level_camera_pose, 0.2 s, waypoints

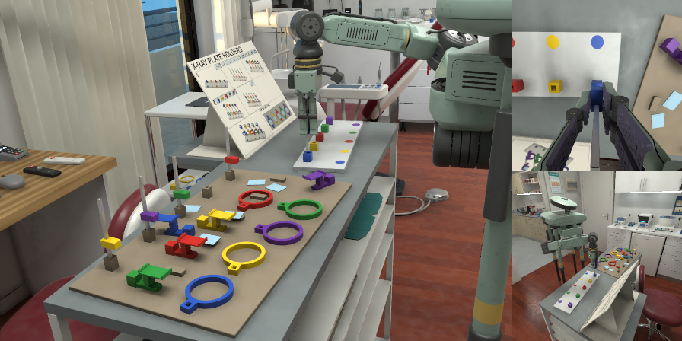R 111 363 1203, 0 100 1, -30 1 -95, 15. Base. Camera 468, -3 37 93, 100 7 0
R528591551500600501470501405015 B500500500

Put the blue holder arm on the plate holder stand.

R528594551500600501470501405009
